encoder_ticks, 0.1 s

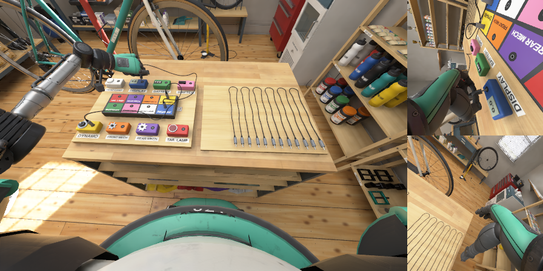R joints 119 52 -75 80 -99 92 -154, 573 -300 431, 0 0 -100, 100 0 0, 96, tips 15 -12 123, 21 106 124, 4 106 125, -13 107 122, -28 104 102. L joints 62 45 -48 54 109 -55 -114, 685 328 68, 64 -1 -77, -7 99 -7, 1, tips 18 -35 106, 19 -57 108, 7 -45 63, -10 -43 56, -22 -42 51. Torso joints 255. Base. Head 3 53. Camera 121 4 472, 51 3 -86, 5 -100 -1
3403,2643,1189,2956,921,3091,298,96,15,-12,123,21,106,124,4,106,125,-13,107,122,-28,104,102,2752,2559,1504,2663,3283,1424,753,1,18,-35,106,19,-57,108,7,-45,63,-10,-43,56,-22,-42,51,255,0,0,2048,2081,2648

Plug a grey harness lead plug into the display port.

3403,2643,1189,2957,921,3091,298,96,15,-12,123,21,106,124,4,106,125,-13,107,122,-28,104,102,2752,2553,1504,2656,3282,1425,749,0,18,-40,103,20,-53,106,7,-45,63,-10,-43,56,-22,-42,51,255,0,0,2048,2081,2647
